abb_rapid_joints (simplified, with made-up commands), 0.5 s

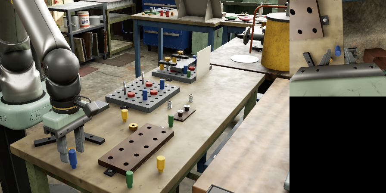R joints 31 33 9 95 -6 52 -19, 538 -223 47, 0 0 -100, 0 -100 0, 42. Torso joints 462. Base. Camera 1055 -666 483, -51 76 -40, 83 55 -2
MoveAbsJ [30.7,33.2,9.1,94.9,-6.4,52.5,-19.3], v10, fine, tool0;
g_MoveTo 42.0;
Set_torso [461.8];
Set_base [0.0,0.0,0.0];

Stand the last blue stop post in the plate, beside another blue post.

g_MoveTo 0.1;
Set_base [0.0,0.1,0.0];
